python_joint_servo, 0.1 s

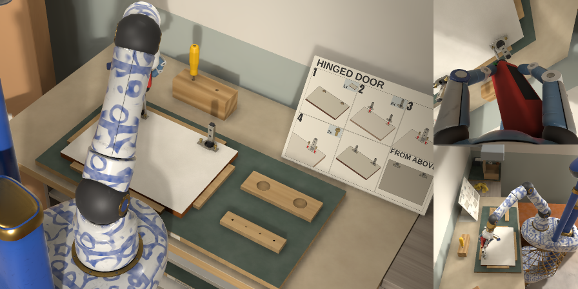R joints -17 30 25 97 -16 37 7, 509 330 181, 24 23 -94, 73 60 33, 43, tips 0 -26 145, 26 18 145, -25 18 145. Torso joints 576. Base. Camera -597 -817 1411, 57 46 -68, 65 -76 4
arm.servo_j([-0.290, 0.528, 0.428, 1.695, -0.280, 0.640, 0.131])
arm.gripper.move(0.043)
arm.move_thumb(0.000, -0.026, 0.145)
arm.move_index(0.026, 0.018, 0.145)
arm.move_middle(-0.025, 0.018, 0.145)
torso.move(0.576)
base.move(0.000, 0.000, 0.000)

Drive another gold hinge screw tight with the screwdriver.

arm.servo_j([-0.302, 0.536, 0.415, 1.697, -0.289, 0.637, 0.147])
arm.gripper.move(0.028)
arm.move_thumb(0.000, -0.008, 0.137)
arm.move_index(-0.017, 0.002, 0.117)
arm.move_middle(0.016, 0.000, 0.119)
